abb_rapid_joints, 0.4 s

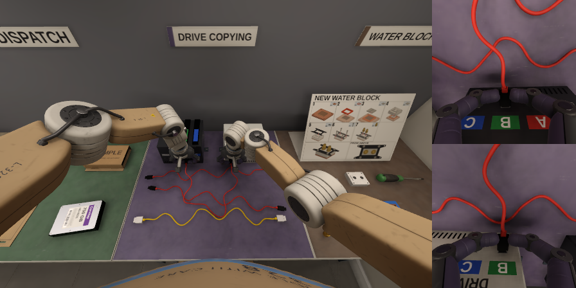R joints 42 -12 -27 44 -21 -76 -41, 499 -63 38, 19 1 -98, -2 100 1, 10, tips 0 -14 130, 0 13 130. L joints 78 -1 -120 48 -52 1 57, 501 127 38, 20 -3 -98, 0 100 -3, 10, tips 0 15 130, 0 -12 130. Torso joints 643. Base. Head 0 50. Camera 92 0 658, 64 0 -77, 0 -100 0
T_ROB_R: MoveAbsJ [42.4,-12.3,-27.0,44.4,-20.7,-76.4,-41.4], vmax, fine, tool0;
T_ROB_R: g_MoveTo 10.2;
T_ROB_R: Set_thumb [0.0,-14.2,130.0];
T_ROB_R: Set_index [0.0,12.6,129.9];
T_ROB_L: MoveAbsJ [78.3,-1.3,-120.1,48.4,-51.7,1.1,56.6], vmax, fine, tool0;
T_ROB_L: g_MoveTo 10.2;
T_ROB_L: Set_thumb [0.0,14.5,129.6];
T_ROB_L: Set_index [0.0,-12.2,130.1];
Set_torso [643.4];
Set_base [0.0,0.0,0.0];
Set_head [0.0,50.0];

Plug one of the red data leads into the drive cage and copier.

T_ROB_R: MoveAbsJ [44.8,-12.5,-27.2,40.9,-23.5,-74.6,-38.9], vmax, fine, tool0;
T_ROB_R: g_MoveTo 0.0;
T_ROB_R: Set_thumb [0.0,8.9,113.7];
T_ROB_R: Set_index [0.0,-21.2,93.9];
T_ROB_L: MoveAbsJ [78.1,-2.3,-120.6,45.7,-51.6,2.6,55.6], vmax, fine, tool0;
T_ROB_L: g_MoveTo 0.0;
T_ROB_L: Set_thumb [0.0,-9.3,110.5];
T_ROB_L: Set_index [0.0,21.8,97.2];
Set_torso [642.3];
